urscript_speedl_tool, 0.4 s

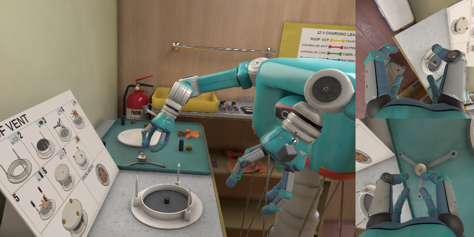R -73 384 906, -44 88 -19, 79 48 38, 36, tips 0 -25 123, 25 0 123, 0 25 123, -25 0 123. L 157 263 452, -46 89 4, -84 -42 -33, 90, tips 0 52 124, 51 0 123, 0 -51 123, -51 0 123. Base. Camera 454, 2 29 96, 100 -6 0

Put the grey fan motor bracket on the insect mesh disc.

speedl(in_tool([0.030, -0.012, 0.053, -0.69, -0.01, 0.00]), a=5) # right
rq_move(163) # right
set_thumb([0.000, 0.000, 0.000]) # right
set_index([0.000, 0.000, 0.000]) # right
set_middle([0.000, 0.000, 0.000]) # right
set_ring([0.000, 0.000, 0.000]) # right
speedl(in_tool([0.000, 0.000, 0.000, 0.00, 0.00, 0.00]), a=5) # left
rq_move(73) # left
set_thumb([0.000, 0.000, 0.000]) # left
set_index([0.000, 0.000, 0.000]) # left
set_middle([0.000, 0.000, 0.000]) # left
set_ring([0.000, 0.000, 0.000]) # left
set_base([0.000, 0.000, 0.000])
